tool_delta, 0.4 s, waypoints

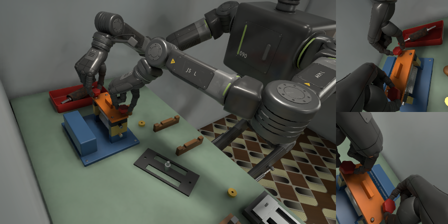R -191 400 606, 0 100 0, -42 0 -91, 15, tips 13 25 124, 17 65 125, 6 45 63, -10 43 56, -22 42 51. L -84 401 536, 1 100 -1, 99 -1 -11, 14, tips 15 -26 124, 15 -66 125, 7 -45 63, -10 -43 56, -22 -41 51. Base. Camera 544, 9 60 80, 99 -14 0

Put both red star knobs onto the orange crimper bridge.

R499500501500501578485t506521494i502479493m500500500r500499500l501499500 L499502501501500578486t501480494i503522492m500500500r500500500l500500500 B500500500
